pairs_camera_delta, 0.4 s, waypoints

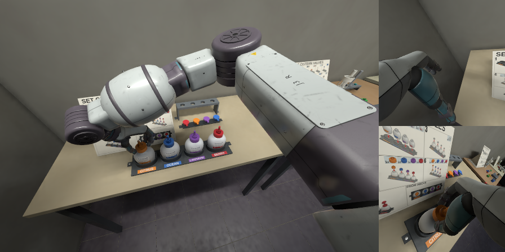R -219 89 566, 0 72 69, 67 -51 53, 44, tips 21 25 153, 34 88 154, 9 89 154. L -563 -49 308, 0 73 68, 84 37 -40, 119, tips 21 14 152, 30 -130 154, 6 -130 154. Base. Head -14 44. Camera 579, 0 -72 -69

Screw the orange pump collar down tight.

R: position x=+0 y=+1 z=+0 rotation rx=-0.4 ry=-13.1 rz=-12.7 grip=+13 thumb thumb_x=+0 thumb_y=-8 thumb_z=+0 index index_x=+0 index_y=+10 index_z=+0 middle middle_x=+0 middle_y=+9 middle_z=+0 | L: position x=+0 y=+0 z=+1 rotation rx=+0.3 ry=+0.2 rz=+0.0 | base forward=+0 left=+0 turn_left=+0.0 | head pan=+0.5 tilt=-0.1
